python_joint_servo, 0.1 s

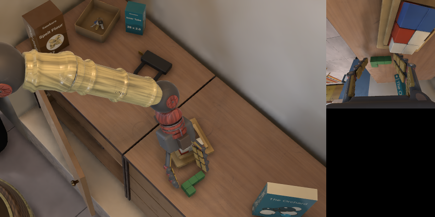R joints 9 38 38 51 -39 46 93, 777 -250 33, 13 -48 -87, 97 25 0, 85. Torso joints 33. Base. Camera 471 -667 1305, 22 44 -87, 92 -38 4
arm.servo_j([0.163, 0.667, 0.670, 0.898, -0.686, 0.798, 1.616])
arm.gripper.move(0.085)
torso.move(0.033)
base.move(0.000, 0.000, 0.000)

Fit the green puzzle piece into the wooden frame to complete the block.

arm.servo_j([0.162, 0.674, 0.670, 0.892, -0.696, 0.800, 1.623])
arm.gripper.move(0.067)
